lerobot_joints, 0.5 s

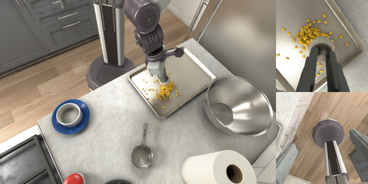R joints 131 5 -104 87 -83 41 169, 476 -10 1265, 0 0 -100, 0 -100 0, 104. L joints 112 38 -134 98 -78 -3 51, 514 407 1024, 4 42 -90, 100 -9 0, 17. Torso joints 818. Camera 875 312 1557, -46 0 -89, -16 98 8
{"right_j1.pos": 131.5, "right_j2.pos": 5.3, "right_j3.pos": -103.5, "right_j4.pos": 87.4, "right_j5.pos": -83.5, "right_j6.pos": 41.5, "right_j7.pos": 169.4, "right_grip.pos": 100, "left_j1.pos": 111.9, "left_j2.pos": 37.8, "left_j3.pos": -133.6, "left_j4.pos": 98.4, "left_j5.pos": -78.0, "left_j6.pos": -3.3, "left_j7.pos": 50.5, "left_grip.pos": 17, "t1.pos": 817.8}

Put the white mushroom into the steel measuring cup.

{"right_j1.pos": 131.5, "right_j2.pos": 5.3, "right_j3.pos": -103.5, "right_j4.pos": 87.3, "right_j5.pos": -83.5, "right_j6.pos": 41.5, "right_j7.pos": 169.3, "right_grip.pos": 100, "left_j1.pos": 110.4, "left_j2.pos": 32.8, "left_j3.pos": -134.3, "left_j4.pos": 85.7, "left_j5.pos": -70.8, "left_j6.pos": -7.8, "left_j7.pos": 24.8, "left_grip.pos": 15, "t1.pos": 817.3}
